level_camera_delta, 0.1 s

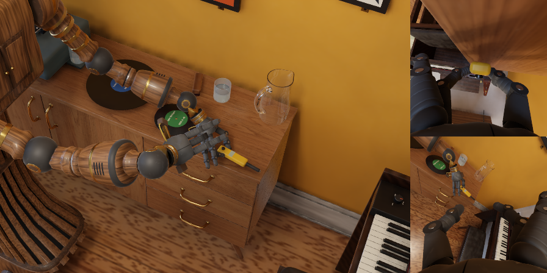R 18 1180 982, 42 51 75, 79 -62 -1, 56, tips 0 -38 145, 23 103 129, 0 36 146, -23 103 129. L 144 1571 1269, 63 64 -45, 52 8 85, 28, tips 0 25 144, 23 -92 138, 0 -21 146, -23 -92 138. Camera 1609, 3 76 65, 100 -5 0

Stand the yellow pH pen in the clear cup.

R500500500500500500501t500500500i500499500m500500500r500499500 L500463498499500501485t500481493i500504503m500527489r500504503
